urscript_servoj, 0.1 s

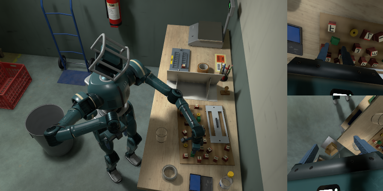R joints 131 53 -103 116 -59 98 -118, 360 -210 346, 0 0 -100, 0 100 0, 110. L joints 74 15 -66 43 66 -91 65, 626 186 90, 0 0 -100, -65 76 0, 39. Torso joints 499. Base. Camera 997 -559 1560, -49 43 -76, 68 73 -3
servoj([2.2835, 0.9202, -1.7951, 2.0192, -1.0376, 1.7047, -2.0553]) # right
rq_move(0) # right
servoj([1.2944, 0.2651, -1.1591, 0.7458, 1.1471, -1.5953, 1.1280]) # left
rq_move(165) # left
set_torso([0.499])
set_base([0.000, 0.000, 0.0000])

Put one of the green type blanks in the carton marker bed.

servoj([1.2683, 0.2484, -1.1685, 0.7029, 1.1391, -1.5500, 1.0115]) # left
set_base([0.000, 0.000, -0.0001])
